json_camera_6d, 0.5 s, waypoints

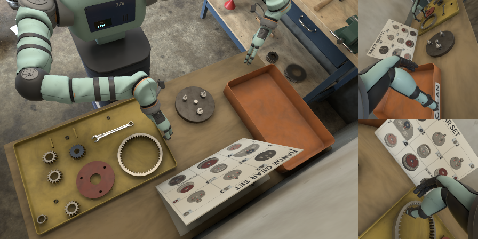R -62 39 834, -11 42 90, 62 74 -27, 35, tips 13 15 105, 20 63 105, 6 63 105. L 294 -276 958, -12 42 90, 37 -82 44, 81, tips 13 10 103, 18 -89 104, 3 -90 105. Base. Camera 890, 12 -42 -90
{"right": {"position": [-0.062, 0.039, 0.834], "rotation": [0.776, -0.531, 0.341, 0.621, 0.737, -0.265], "gripper": 0.035, "thumb": [0.013, 0.015, 0.105], "index": [0.020, 0.063, 0.105], "middle": [0.006, 0.063, 0.105]}, "left": {"position": [0.294, -0.276, 0.958], "rotation": [-0.921, -0.386, 0.056, 0.371, -0.820, 0.436], "gripper": 0.081, "thumb": [0.013, 0.010, 0.103], "index": [0.018, -0.089, 0.104], "middle": [0.003, -0.090, 0.105]}, "base": [0.000, 0.000, 0.000]}

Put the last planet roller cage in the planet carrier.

{"right": {"position": [-0.215, 0.140, 0.771], "rotation": [0.820, -0.473, 0.324, 0.561, 0.778, -0.283], "gripper": 0.035, "thumb": [0.012, 0.015, 0.105], "index": [0.020, 0.062, 0.105], "middle": [0.006, 0.062, 0.105]}, "left": {"position": [0.294, -0.276, 0.958], "rotation": [-0.921, -0.386, 0.057, 0.371, -0.820, 0.435], "gripper": 0.081, "thumb": [0.013, 0.010, 0.103], "index": [0.018, -0.089, 0.104], "middle": [0.003, -0.090, 0.105]}, "base": [0.000, 0.000, 0.000]}
